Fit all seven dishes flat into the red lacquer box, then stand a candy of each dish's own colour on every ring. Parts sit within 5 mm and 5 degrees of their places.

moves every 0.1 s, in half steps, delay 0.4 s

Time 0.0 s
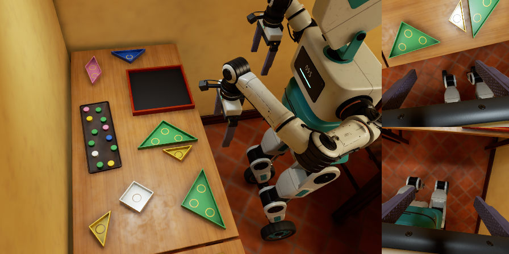C552 R582698489500600500483500599128e584638563 L544712413500600500484500599128e592657358

hold
B504500496
B513500484
B525499469
L494502502 B537498455
B547498444
R499502503 L497502503 B554497436
B557497432
R499500503 B557496431
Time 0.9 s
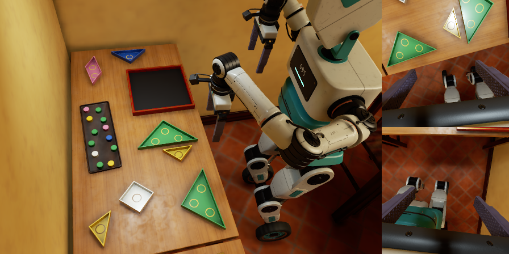C552 R575698493500600500492500600128e583638568 L530712422500600500492500600128e573657362

B555496434
B549497440
B541498450
B531499462
B519500477
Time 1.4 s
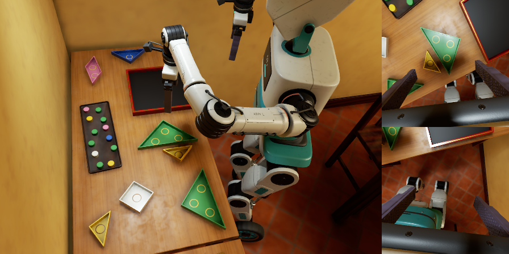C552 R554698512500600500518500598128e581638582 L492712454500600500518500598128e519657385

L503498497 B506500491
R503498497
R503498497
hold
hold
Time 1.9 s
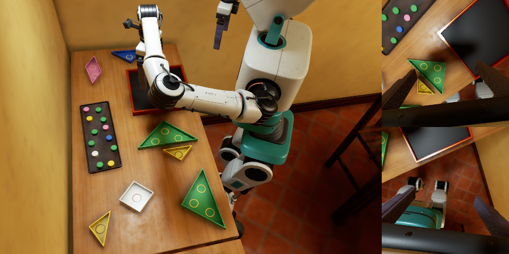C552 R546698523500600500530500595128e582638588 L478712473501600500530500595128e497657401

L499500498
hold
L500500500
hold
hold
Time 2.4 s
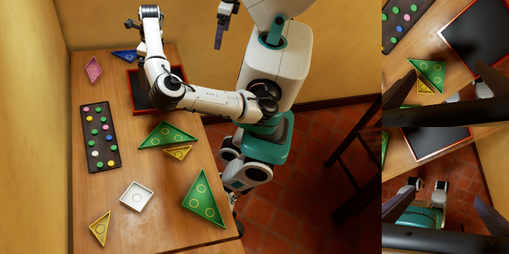C552 R547698522500600500530500596128e582638588 L479712472500600500530500595128e497657400

L504506488500494500460
L510514470500488500460
L516528447500478500460
L523538427500470500500
L528544412500464500500
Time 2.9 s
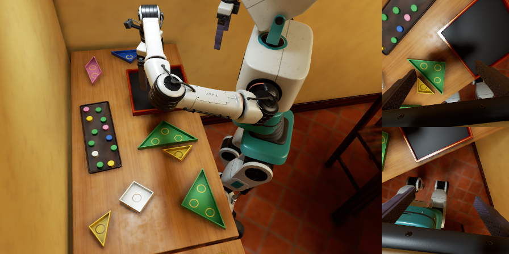C552 R547698522500600500530500596128e582638588 L479712472500600500529500596128e497657400

L531546407499462498460
L533548408499462498460
L535548407499460498460
L536548409499460498472e557528414
L536548409499460498500e565526419
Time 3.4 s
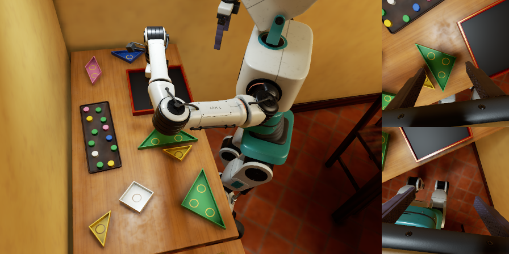C552 R547698522500600500530500596128e582638588 L485723451499600501499499600067e502664378

L538548408499460498500
L540548410499462498500
L544548413497462499500
L546548414497460499500
L549548415499460498500
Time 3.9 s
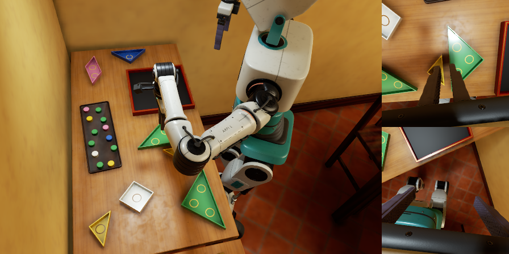C552 R547698522500600500530500596128e582638588 L495736425500600501462499592020e520673354

L551548416499462498500
L554548417498462501500
L555548419498462501500
L552548424499464498500e623518491
L544546432499468498500e606514502
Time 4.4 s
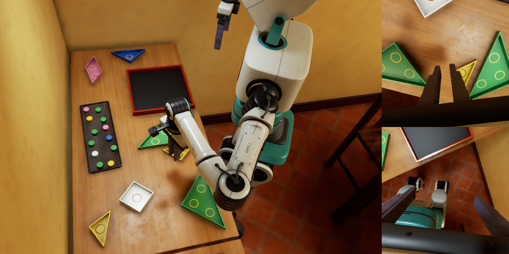C552 R547698522500600500530500596128e582638588 L508750401500600501430499572020e549683338

L530538454498478501500e569504506
L516530475498488501500e534498504
L506516489
L499504498
L500500500
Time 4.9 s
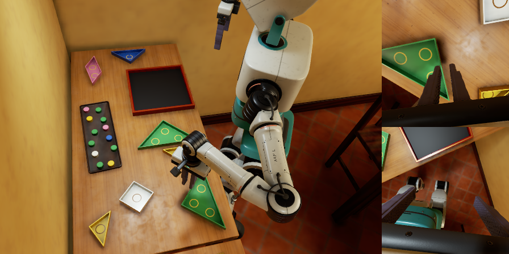C552 R547698522500600500530500596128e582638588 L520761383500600501412500548020e576687336

hold
L500500500
L498508501
L499516503
L499524503
L498528501
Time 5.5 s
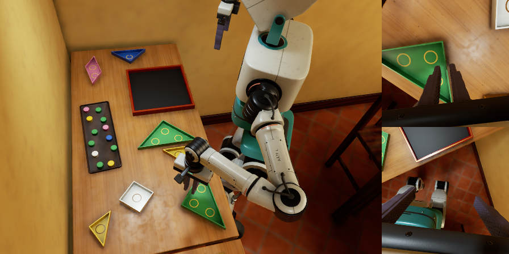C552 R547698522500600500530500596128e582638588 L521764381500600500411500545020e581687336

L500526500
L500520500
L500510500
hold
hold
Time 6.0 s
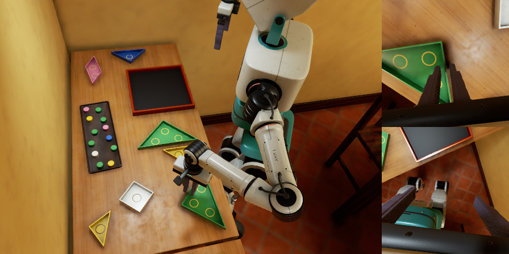C552 R547698522500600500530500596128e582638588 L521769382500600500411500545020e578686336

L500500500500498500480
hold
hold
hold
hold
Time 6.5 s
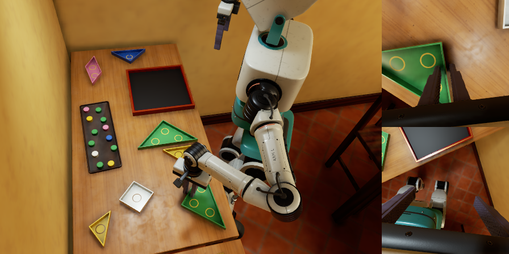C552 R547698522500600500530500596128e582638588 L521772382500600500411500545020e577685336

hold
hold
hold
hold
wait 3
L500484500
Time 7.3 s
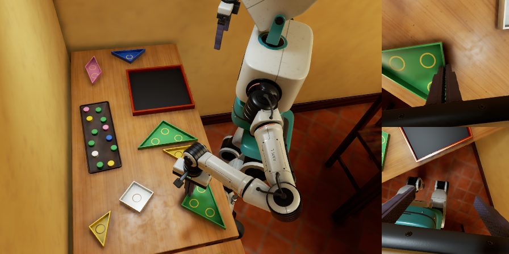C552 R547698522500600500530500596128e582638588 L521772382500600500411500545003e577685336

L497466503500502500500e507508502
L487444516500508500500e487512501
L474430532499514498500
L456444553499522498500
L440468572500530500500
L433482583500534500500
L435486587500536500500
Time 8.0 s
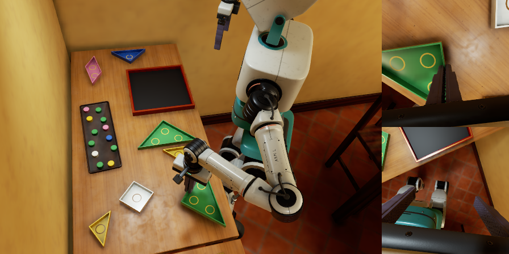C552 R547698522500600500530500596128e582638588 L519763384500600500412499548003e574687335

L437488588500536500500
L441490591500538500500
L444490594501538502500e389474568
L447490595501538502500e400472575
L452490598500538500500e410474579
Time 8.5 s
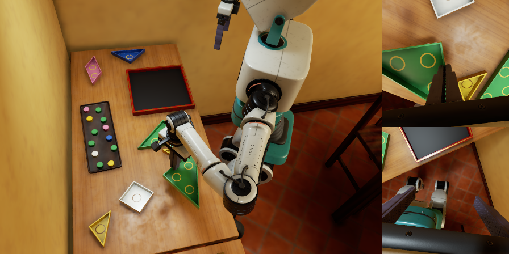C552 R547698522500600500530500596128e582638588 L503756405501600500431501572003e537681342

L459494599500538500500
L466496601501540502500
L474496604503540501500
L481500608502540499500
L490502609500538500500
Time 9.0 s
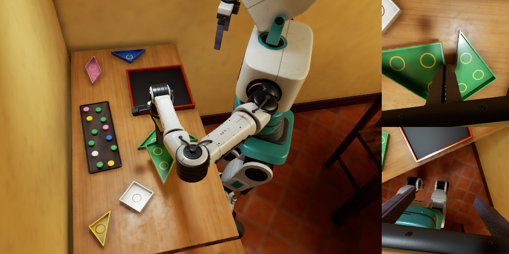C552 R547698522500600500530500596128e582639588 L488753432501600499462501592003e509675364

L504504606501538502500
L515506606501538502500e471500599
L523510605500536500500e479500600
L529512603500534500500
L532512601501534502500
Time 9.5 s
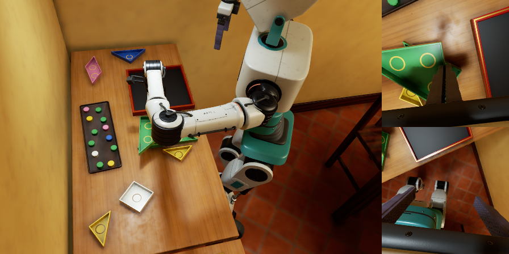C552 R547698522500600500530500596128e582638588 L483754462501600500499500600003e495675391

L532510601501534502500
L531512597500532500500
L527516588500530500500
L517516562501520502500
L508516533501510502500
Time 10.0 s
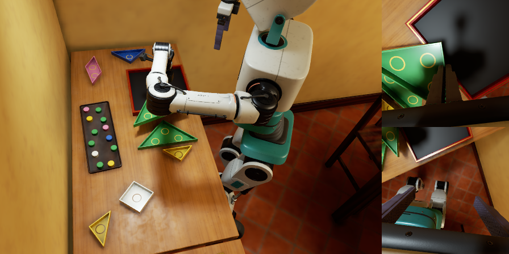C552 R547698522500600500530500596128e582638588 L491757490500600500533500594003e492677419

L502510512
L501502502500502500500
hold
hold
L500504500499500503500
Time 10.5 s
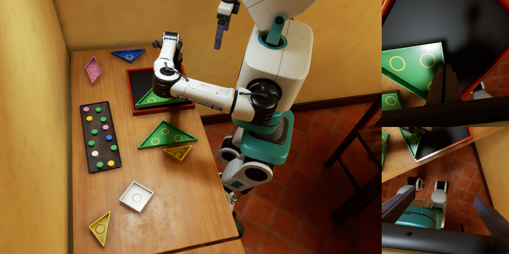C552 R547698522500600500530500596128e582638588 L496761508501600500551500586003e495680434

L499510498
L499512498498500501500
L499512498
L500508500
L500504500
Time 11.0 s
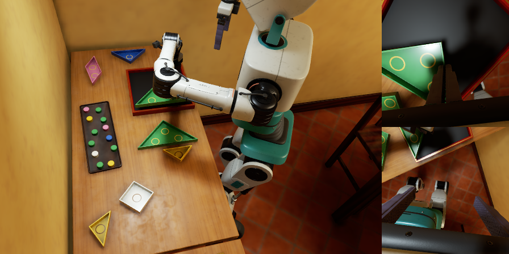C552 R547698522500600500530500596128e582638588 L496762508500600500552500586003e495681434

L500508500
L500514500
L500516500
L499514498
L501510497
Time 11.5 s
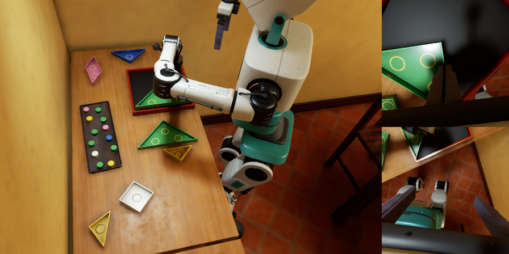C552 R547698522500600500530500596128e582638588 L496765508500600499552500586003e495682434

L500506496
hold
hold
hold
L500502500500500500511
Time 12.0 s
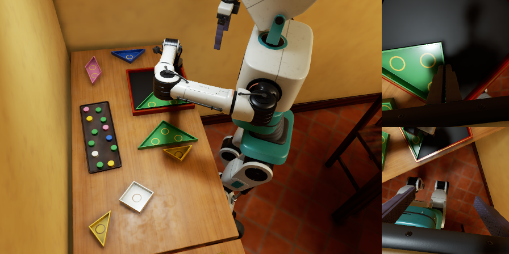C552 R547698522500600500530500596128e582638588 L496769507500600499552500586003e495684435

hold
hold
hold
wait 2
L502492499
L500480500
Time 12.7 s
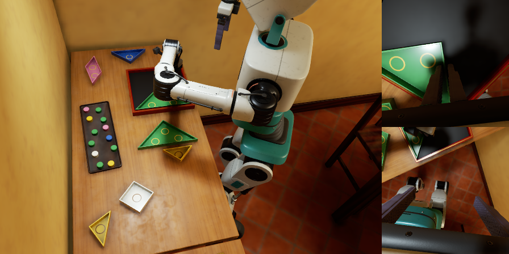C552 R547698522500600500530500596128e582638588 L496769507500600499552501586014e495685435

L497468493500492500506
L494462479500480500500
L488466457500460500500
L482478432500438500500e488474436
L478488414500424500500
L476490411499418498500
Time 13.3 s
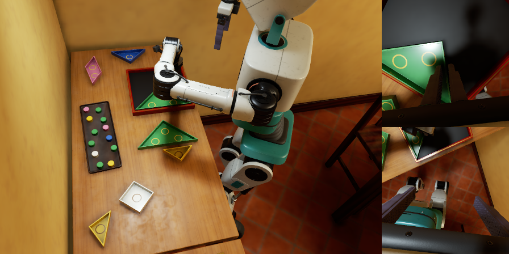C552 R547698522500600500530500596128e582638588 L496764506500600499548501588014e494681432

L476492411499416498500
L476492411500416500500
L476492411500418500500
L476492411499418498500
L476494409497416499500
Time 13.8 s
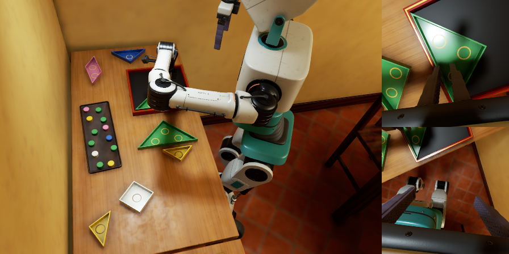C552 R547698522500600500530500596128e582638588 L491759488500600500493500600020e492677414

L476494409497416499500
L475494411500418500500e530492422
L476496411500418500500e534490427
L476496411498418501500
L476496411497418499500
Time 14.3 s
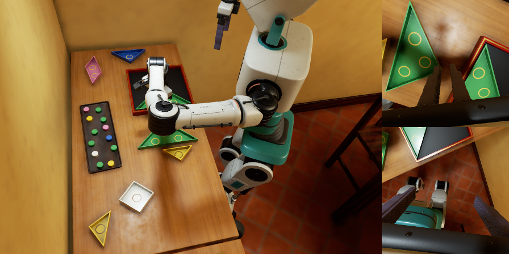C552 R547698522500600500530500596128e582638588 L483757460500600500418500557020e497675385

L475496411500416500500
L476498411500416500500
L476498411498418501500
L475498411498418501500
L475500411500418500500
